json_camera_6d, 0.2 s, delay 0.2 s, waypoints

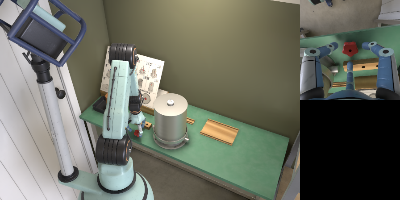R -71 175 1574, 5 76 65, -37 -59 72, 68, tips 0 -42 147, 36 21 146, -36 21 146. Base. Camera 1203, -5 -75 -65
{"arm": {"position": [-0.071, 0.175, 1.574], "rotation": [-0.929, 0.275, -0.248, -0.367, -0.592, 0.718], "gripper": 0.068, "thumb": [0.000, -0.042, 0.147], "index": [0.036, 0.021, 0.146], "middle": [-0.036, 0.021, 0.146]}, "base": [0.000, 0.000, 0.000]}

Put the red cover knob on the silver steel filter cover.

{"arm": {"position": [-0.071, 0.187, 1.584], "rotation": [-0.931, 0.273, -0.244, -0.363, -0.598, 0.715], "gripper": 0.068, "thumb": [0.000, -0.042, 0.146], "index": [0.037, 0.021, 0.147], "middle": [-0.037, 0.021, 0.146]}, "base": [0.000, 0.000, 0.000]}
